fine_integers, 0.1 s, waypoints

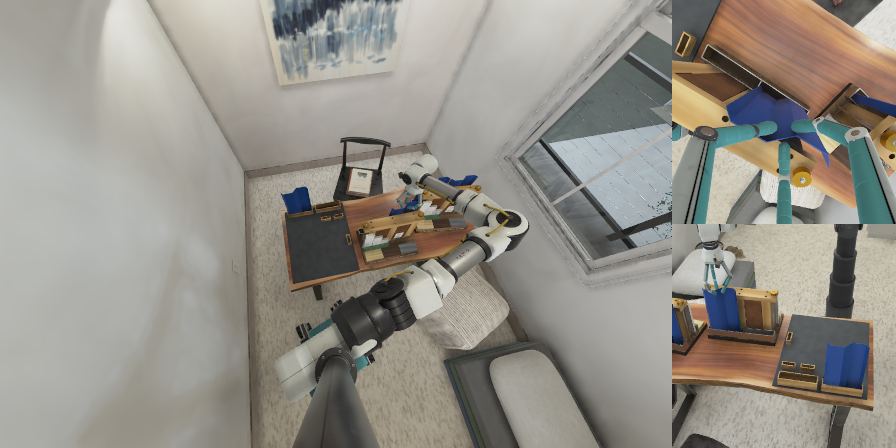R 370 -653 1029, -1 -1 -100, -25 -97 1, 22, tips 0 -17 199, 16 8 200, -15 9 200. Base. Camera 28 -46 2013, 39 -22 -89, -50 -86 -1
36963,-65253,102886,31040,-3965,-175,2206,0,-1685,19933,1553,842,19987,-1522,918,19954,0,0,0

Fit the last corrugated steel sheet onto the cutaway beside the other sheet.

37971,-63525,105886,31040,-4164,-156,2266,0,-1846,19935,1494,832,19980,-1620,911,19957,9,-14,0
